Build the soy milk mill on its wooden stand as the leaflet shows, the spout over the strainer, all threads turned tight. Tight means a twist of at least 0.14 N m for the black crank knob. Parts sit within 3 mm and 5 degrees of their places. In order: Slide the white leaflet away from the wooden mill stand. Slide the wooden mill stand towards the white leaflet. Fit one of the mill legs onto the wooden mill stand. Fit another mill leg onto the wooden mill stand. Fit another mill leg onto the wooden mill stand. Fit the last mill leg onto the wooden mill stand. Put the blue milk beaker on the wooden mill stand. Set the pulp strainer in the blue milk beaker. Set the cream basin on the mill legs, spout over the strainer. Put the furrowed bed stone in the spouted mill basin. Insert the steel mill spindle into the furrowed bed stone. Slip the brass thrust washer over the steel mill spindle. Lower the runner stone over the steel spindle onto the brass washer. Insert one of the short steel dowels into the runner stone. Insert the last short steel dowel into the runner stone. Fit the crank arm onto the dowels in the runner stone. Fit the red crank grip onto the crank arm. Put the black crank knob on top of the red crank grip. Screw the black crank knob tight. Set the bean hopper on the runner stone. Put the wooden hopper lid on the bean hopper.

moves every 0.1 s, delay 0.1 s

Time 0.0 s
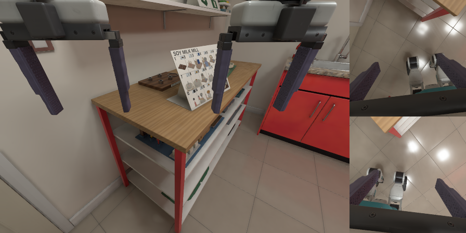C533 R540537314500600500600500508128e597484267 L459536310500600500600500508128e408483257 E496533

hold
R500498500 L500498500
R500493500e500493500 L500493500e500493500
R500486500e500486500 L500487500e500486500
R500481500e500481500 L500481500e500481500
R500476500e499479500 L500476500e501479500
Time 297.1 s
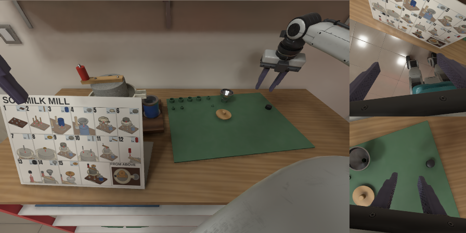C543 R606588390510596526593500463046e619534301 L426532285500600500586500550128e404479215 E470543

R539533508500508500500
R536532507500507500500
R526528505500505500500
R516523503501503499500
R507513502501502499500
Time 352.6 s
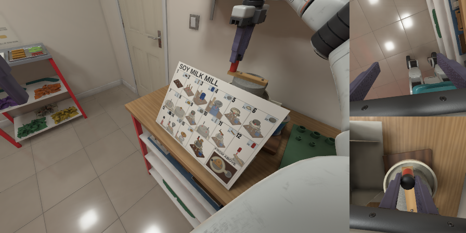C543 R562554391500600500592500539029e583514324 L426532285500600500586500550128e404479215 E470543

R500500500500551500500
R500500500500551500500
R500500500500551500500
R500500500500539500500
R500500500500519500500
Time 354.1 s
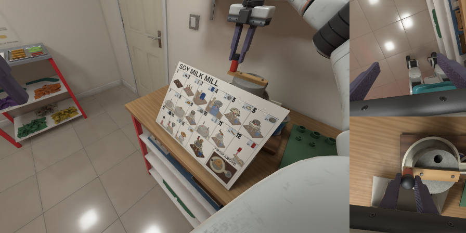C543 R562554391500600500564500423029e583514324 L426532285500600500586500550128e404479215 E470543

R500500499500511501500
R500500499500507501500
R500500499499505500500
R499501499499505500500
R499500499499505500500
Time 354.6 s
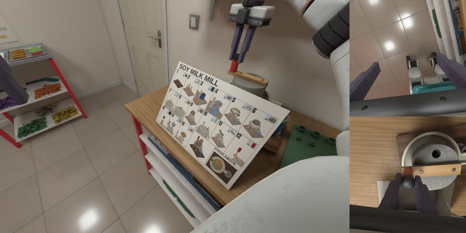C543 R562554391500600500554500416029e583514324 L426532285500600500586500550128e404479215 E470543

R500500500500500500500
R500500500
hold
hold
hold
R500500500500501500500
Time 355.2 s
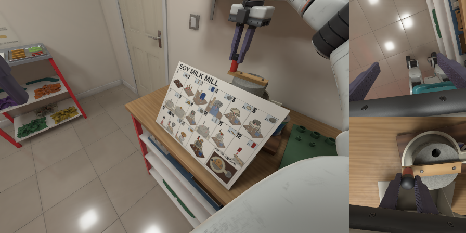C543 R562554391500600500553500415029e583514324 L426532285500600500586500550128e404480215 E470543

R500500500500504500500
R499500500500508500500
R499500499499510500500
R499500499499510500500
R499501499499507500500
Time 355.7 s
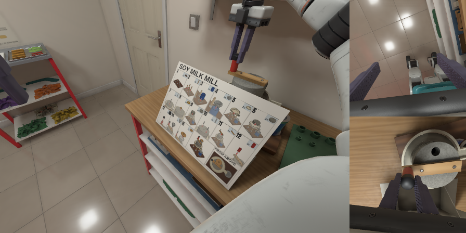C543 R562554391501600500544500410029e583514324 L426532285500600500586500550128e404479215 E470543

hold
hold
hold
R500501499500498501500
R499501499500495501500
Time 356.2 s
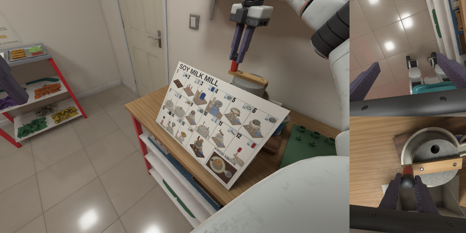C543 R562554391500600501542500409029e584515324 L426532285500600500586500550128e404479215 E470543

R499501499499493500500
R499501498499491500500
R498501498500490500500
R499501499500490500500
R500500500500493500500
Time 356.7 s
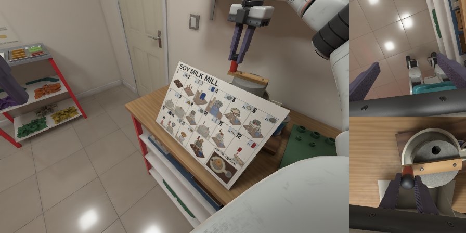C543 R561554390500600500554500416029e584515324 L426532285500600500586500550128e404480215 E470543

hold
hold
hold
R499500500501499499500
R499501499501498499500
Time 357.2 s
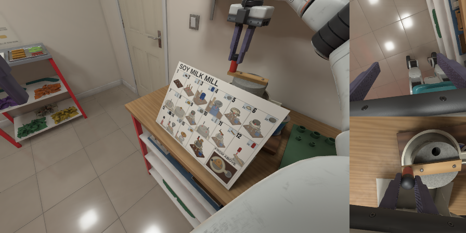C543 R561554390500600500558500418029e584515324 L426532285500600500586500550128e404480215 E470543

R500500499500498500500
R500500500
hold
hold
hold
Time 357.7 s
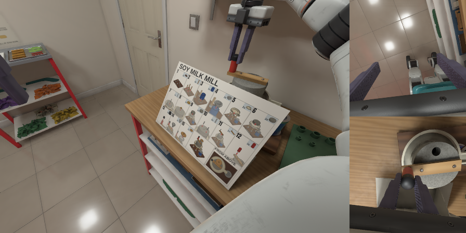C543 R561554390500600500559500419029e584515324 L426532285500600500586500550128e404480215 E470543

hold
R501500501500502500500
R502500502500503500500
R502501502
hold
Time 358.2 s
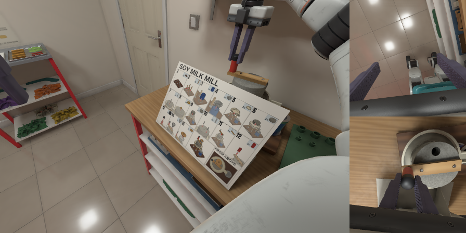C543 R561554390500600499557500418029e584515324 L426532285500600500586500550128e404479215 E470543

hold
hold
hold
R501500500501500500515
hold
hold
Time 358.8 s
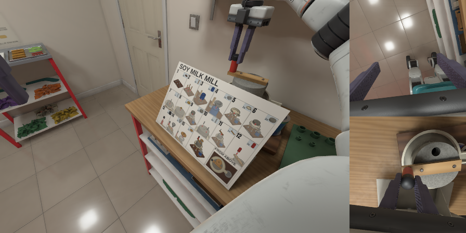C543 R562554390500600500557500418029e584515324 L426532285500600500586500550128e404480215 E470543

hold
hold
hold
R499500500
hold
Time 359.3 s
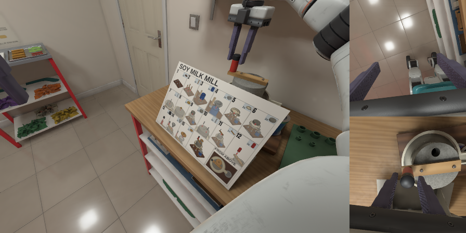C543 R562554390500600500557500418044e584515324 L426532285500600500586500550128e404480215 E470543

hold
hold
R500488500
R500476498500500500506
R499473490e498483495
R499478480500500499532e513483488
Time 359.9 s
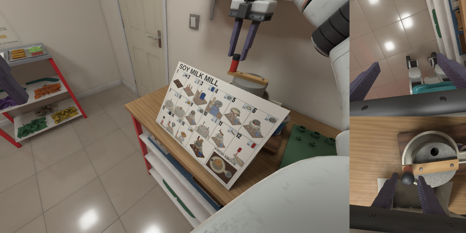C543 R561548389500600500557501418045e582511323 L426532285500600500586500550128e404479215 E470543

R500484467e529487481
R499490456499500500515e537492477
R498495452e537497475
R498498454e532500477
R498504464e523504484
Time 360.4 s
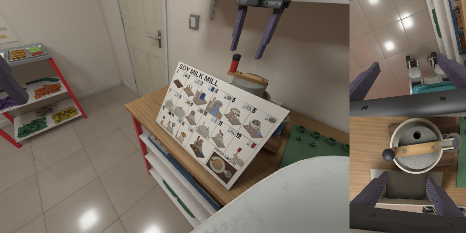C543 R561541369501600501557500418086e600507312 L426532285500600500586500550128e404480215 E470543

R499508476
R499507489
hold
hold
hold
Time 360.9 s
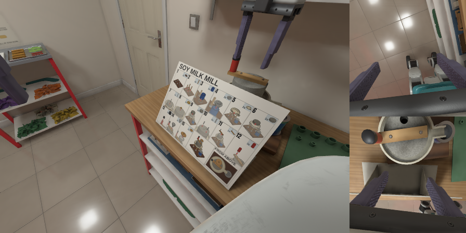C543 R560543360500600500557500418086e604509309 L426532285500600500586500550128e404479215 E470543

B500500499
B500500491
B500500477
R502500500 B500500461
L502500501 B500500448
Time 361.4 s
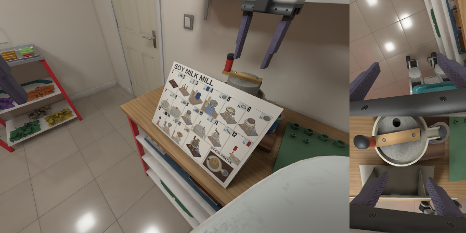C543 R560543360501600500557499418086e603509311 L426532285500600500586500550128e404479213 E470543

R502500499 B500500438
B500500433
R500500500500501500500 B500500431
R500500500 B500500434
B500500441
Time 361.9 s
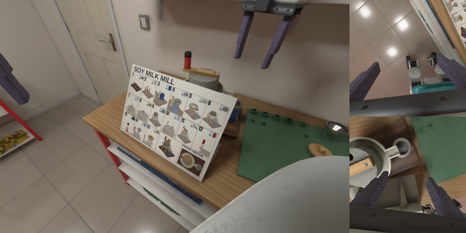C543 R561543360500600500556500417086e604509309 L427532285500600500586500550128e404479215 E470543

B500500452
B500500465
R498500500 B500500481
L499500499
R498500501500499500500 L498500499
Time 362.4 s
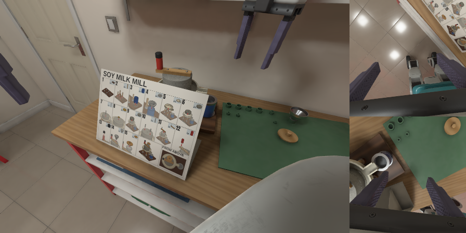C543 R560544360500600500556500417086e604509309 L427532285500600500586501550128e404479215 E470543

hold
R500500500
hold
hold
hold
R501513500
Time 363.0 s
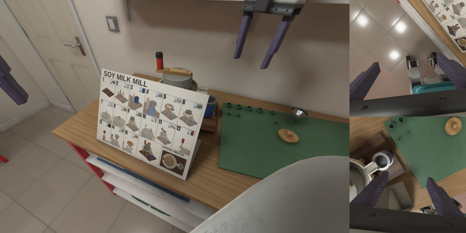C543 R560543360500600500557500418086e604509309 L426532285500600500586500550128e404480215 E470543

R502528500500500499500
R505541499501500499500
R507548499501500499500
R512551498501500498500
R518550498501500498500
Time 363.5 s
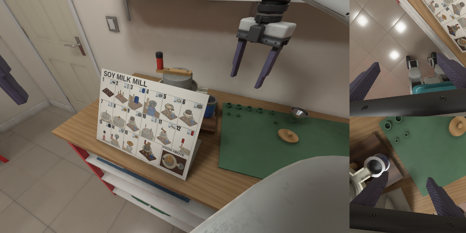C543 R563563360502600501557500418086e610518308 L426532285500600500586500550128e404480215 E470543

R524546498502499498500
R530542499502499498500
R537537500502499497500
R542532502503500496500
R546525505504500495500
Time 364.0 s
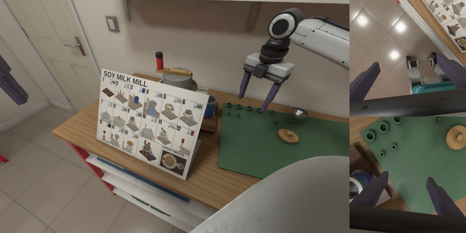C543 R581588360508600505558500418086e621537298 L426532285500600500586500550128e404480215 E470543

R550518507503499495500
R552512508503499495500
R553507509504500495500
R554504509504500494500
R554502509504499494500
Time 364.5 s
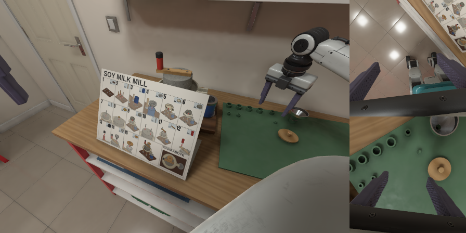C543 R610594364516598512559500419086e626545288 L426532285500600500586500550128e404480215 E470543

R553502510504499494500
R553502511504500494500
R553502511504500495500e501506496
R550503510504500495500
R539506508503500495500
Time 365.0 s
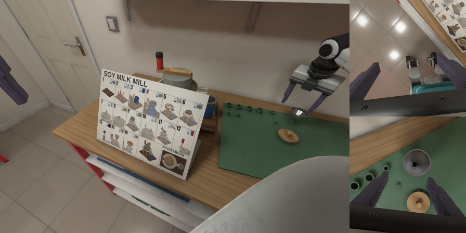C543 R639596370525595519559500420086e627548284 L426532285500600500586500550128e404480215 E470543

R527508506502499496500
R513506504
R504502501
hold
hold
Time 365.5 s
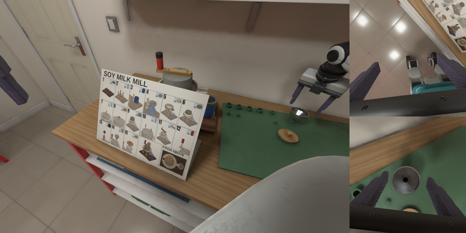C543 R646598371528594520560500420086e627548283 L426532285500600500586500550128e404480215 E470543

hold
hold
R499500501
hold
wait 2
R500509500
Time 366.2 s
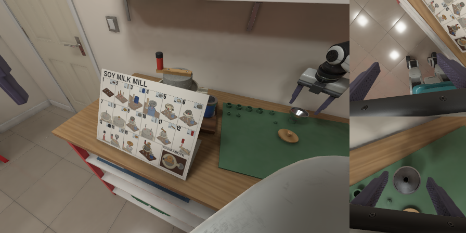C543 R646598371528594520560500420086e627548284 L426532285500600500586500550128e404480215 E470543

R500517501
R500520500
R500517500
R500516500
R500514500e500504498
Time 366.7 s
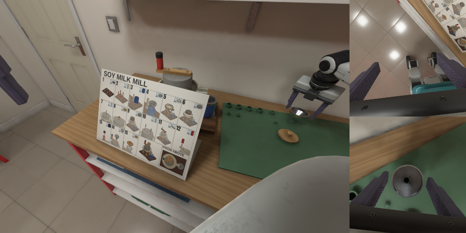C543 R646607371528594520560499420086e628548283 L426532285500600500586500550128e404480215 E470543

R500508500e500504498
Re500501499
hold
R500500500500500500460
R500501500500500500460
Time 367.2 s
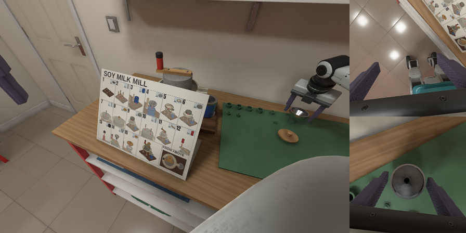C543 R646609371528594521560500420086e628549283 L426532285500600500586500550128e404479215 E470543

R500500500500500500460
R500500500500500500460
R500500500500500500490
R500500500500500500490
R500500500500500500490
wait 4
R500487500
R497474499
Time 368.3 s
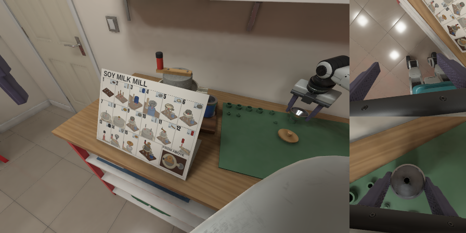C543 R646608371528594521560500420071e628549282 L426532285500600500586500550128e404480215 E470543

R484470496500497500500
R471472493500494500500e501504495
R461475491500492500500e500506497
R454478490499491500500
R451480491499490500500
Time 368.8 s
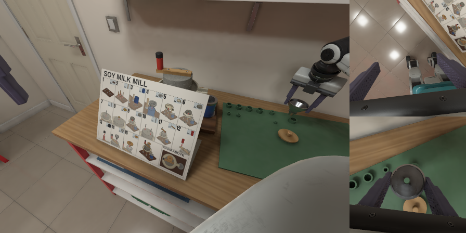C543 R632594368526594524568500426071e628550281 L426532285500600500586500550128e404480215 E470543

R450480492500490501500
R450480494499490501500
R450480496499490501500
R449480498499490501500e493489520
R450479500500490500500
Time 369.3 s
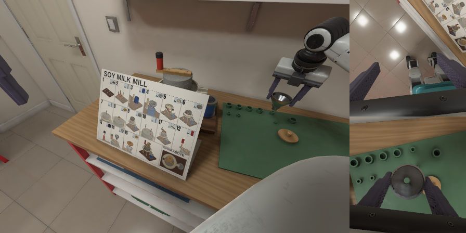C543 R602582365520594528581500442071e626546287 L426532285500600500586500550128e404480215 E470543

R451478502500490500500
R450479504499490501500
R450479506500490501500
R451479508500490501500
R452478509500490501500
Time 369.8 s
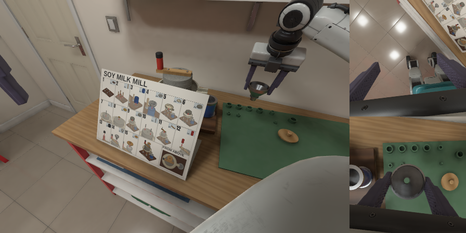C543 R576570367515594531591500458071e619533300 L426532285500600500586500550128e404480215 E470543

R452478512500490500500
R453479514500490500500
R454479516500490500500e472471521
R454478518501490501500
R455477519501490501500
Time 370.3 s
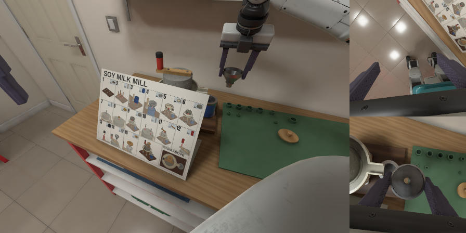C543 R550558375509594533597499475071e604517313 L426532285500600500586500550128e404479215 E470543

R455479521501490500500
R456480523501490500500
R456481525501490501500e461481514
R457482526501490501500e459483512
R458486529501489500500e455488512
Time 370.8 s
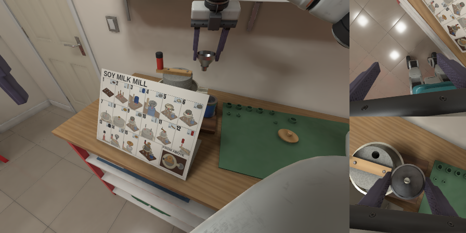C543 R525548387502594534600500494071e582507322 L426532285500600500586500550128e404480215 E470543

R459492531501489500500e453494511
R462503531501490500500e456500509
R467513527501492500500
R479521518502495500500
R491523510502497500500
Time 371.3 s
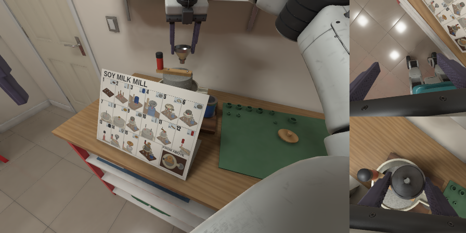C543 R507551401497594534599499510071e560507327 L426532285500600500586500550128e404480214 E470543

R499515504
hold
hold
hold
hold
hold
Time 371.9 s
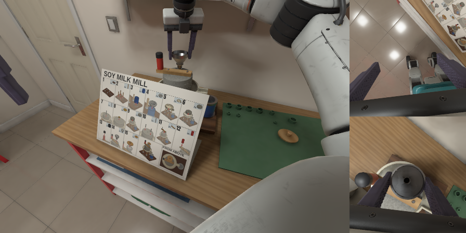C543 R506555402496594535599499512071e560509327 L426532285500600500586500550128e404480215 E470543

hold
R501500500
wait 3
R500500499502500500500
R500501498505500501500
R501501498507500501500
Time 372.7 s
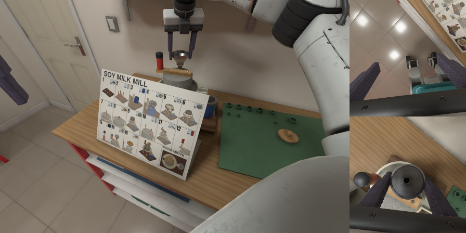C543 R506555402496592538599499511071e564509327 L426532285500600500586500550128e404480215 E470543

R501502498507500501500
R500502498507499501500
R500503498505499501500
R500504499502500501500
R500503499
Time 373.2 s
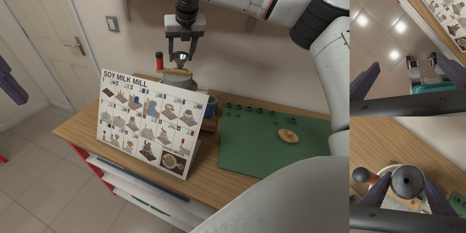C543 R507557401494588547599500512071e571511327 L426532285500600500586500550128e404480215 E470543

R499502498
R500501498
R501502498
R500503500498500499500
R499503502495500499500
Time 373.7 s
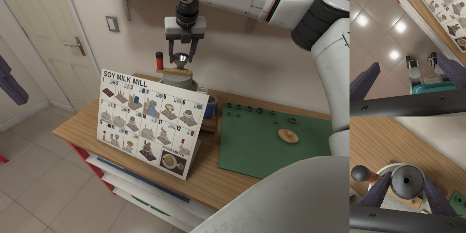C543 R507558400495588546599500512071e571511327 L426532285500600500586500550128e404480215 E470543

R499503503493500499500
R500503503493500499500
R500503503494500499500
R499503503495500500500
R499504502
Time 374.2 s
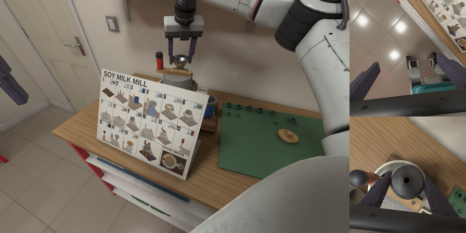C543 R506560402496593536599500512071e564511328 L426532285500600500586500550128e404480215 E470543

R500505500
R500505500
R500503500
hold
hold
R500502500499500500515
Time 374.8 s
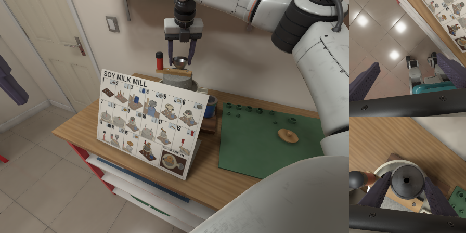C543 R506561402496594535599500512071e563513328 L426532285500600500586500550128e404480215 E470543

hold
hold
hold
hold
hold
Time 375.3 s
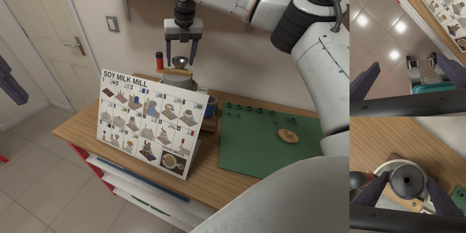C543 R506562402496594534599500512086e563513328 L426532285500600500586500550128e404480215 E470543

hold
hold
hold
R499499500
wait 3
R500486500e496491497
R502472499e494485495
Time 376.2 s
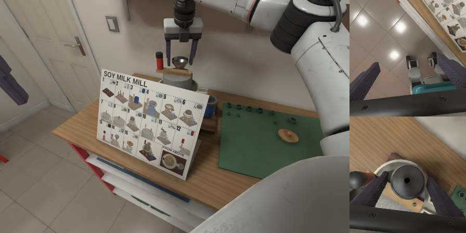C543 R506561402496594534599500512086e563513328 L426532285500600500586500550128e404480215 E470543

R509463495501502499500
R519466491500504499497
R533480486500507500500
R544498480500509500500
R549512478500509500492
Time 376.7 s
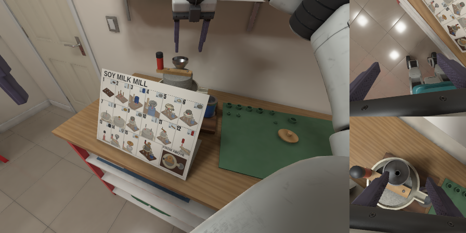C543 R519547396500594535600500502083e573506324 L426532285500600500586500550128e404480215 E470543

R548519478499509500484e550511487
R547523478499509500500
R546525478499509500493
R546525478499509500500
R546525478498508500492
